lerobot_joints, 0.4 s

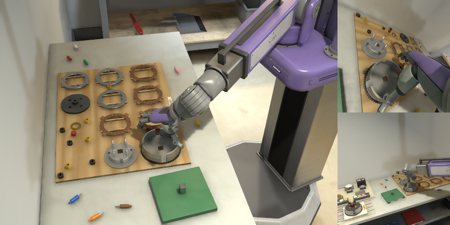R joints -25 81 62 -38 -80 91, 604 140 920, 0 0 -100, 50 -87 0, 93, tips 15 -32 108, 21 126 104, 4 127 108, -13 127 104, -31 121 81. Torso joints 705. Base. Camera 977 974 1847, -32 -67 -67, -90 43 0
{"j1.pos": -25.1, "j2.pos": 81.1, "j3.pos": 61.8, "j4.pos": -37.5, "j5.pos": -79.9, "j6.pos": 91.4, "grip.pos": 100, "thumb_x.pos": 14.7, "thumb_y.pos": -31.9, "thumb_z.pos": 108.3, "index_x.pos": 20.9, "index_y.pos": 125.6, "index_z.pos": 103.7, "middle_x.pos": 3.8, "middle_y.pos": 127.2, "middle_z.pos": 107.6, "ring_x.pos": -12.7, "ring_y.pos": 127.4, "ring_z.pos": 103.9, "little_x.pos": -30.8, "little_y.pos": 120.7, "little_z.pos": 81.2, "t1.pos": 704.7, "forward.pos": 0.0, "left.pos": 0.0, "turn_left.pos": 0.0}

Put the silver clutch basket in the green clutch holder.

{"j1.pos": -25.2, "j2.pos": 79.0, "j3.pos": 65.3, "j4.pos": -37.7, "j5.pos": -78.3, "j6.pos": 92.8, "grip.pos": 100, "thumb_x.pos": 15.1, "thumb_y.pos": -32.6, "thumb_z.pos": 107.5, "index_x.pos": 20.8, "index_y.pos": 125.8, "index_z.pos": 103.6, "middle_x.pos": 3.8, "middle_y.pos": 127.3, "middle_z.pos": 107.6, "ring_x.pos": -12.8, "ring_y.pos": 127.5, "ring_z.pos": 103.6, "little_x.pos": -30.3, "little_y.pos": 120.9, "little_z.pos": 81.7, "t1.pos": 704.8, "forward.pos": -0.1, "left.pos": 0.1, "turn_left.pos": 0.0}
